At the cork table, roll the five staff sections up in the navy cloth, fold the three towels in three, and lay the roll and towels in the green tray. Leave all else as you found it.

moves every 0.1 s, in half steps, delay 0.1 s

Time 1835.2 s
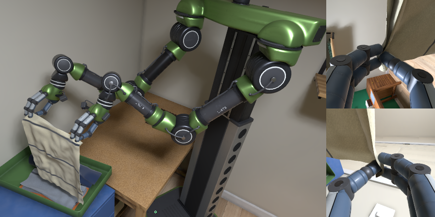C531 R382630429456544421479410461000t500493646i512505647m488504646e475629493 L435630401453543423520590538000t500507646i512494647m488495647e534631430

R442500488504488499500 L458500520504488499500
R446498489503488497500 L459500519504490499500
R455498492501490499500 L465500516503490497500
R466498495501492499500 L475498511
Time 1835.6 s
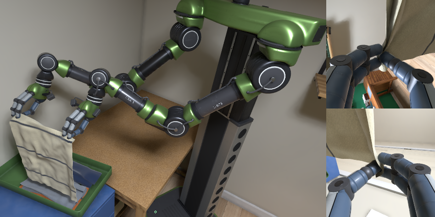C531 R371631427464546419481411458000t500493646i512505647m488504646e465619492 L427631405459545421518589542000t500507646i512494647m488495647e526623432

R479498496 L486498509501496499500
L494498506501498501500
R500496497501500501500
hold
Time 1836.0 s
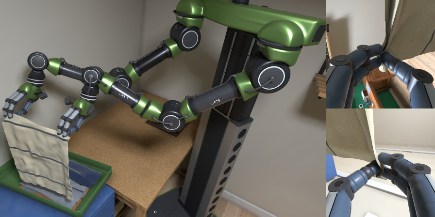C531 R366631426467547418482412457000t500493646i512505647m488504646e460613491 L423631406462547420518588543000t500507646i512494647m488495647e522619433

hold
R503498500
hold
hold
